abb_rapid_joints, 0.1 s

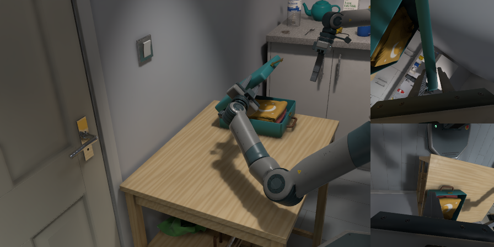R joints 85 113 -80 140 -77 74 -140, 309 -462 177, 23 25 -94, 21 93 30, 0. L joints 48 8 -53 90 116 -43 -109, 556 -244 238, -15 -99 7, 68 -5 73, 37. Torso joints 633. Base. Camera 401 1249 858, 26 -84 -47, -96 -26 -7
T_ROB_R: MoveAbsJ [85.4,113.3,-80.1,139.6,-77.4,73.5,-140.2], vmax, fine, tool0;
T_ROB_R: g_MoveTo 0.0;
T_ROB_L: MoveAbsJ [48.4,8.1,-53.1,89.6,116.4,-42.6,-109.2], vmax, fine, tool0;
T_ROB_L: g_MoveTo 36.6;
Set_torso [633.1];
Set_base [0.0,0.0,0.0];

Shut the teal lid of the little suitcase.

T_ROB_R: g_MoveTo 1.0;
T_ROB_L: MoveAbsJ [45.5,9.0,-53.1,92.4,114.7,-43.7,-116.7], vmax, fine, tool0;
T_ROB_L: g_MoveTo 36.5;
Set_base [-0.1,0.0,0.0];
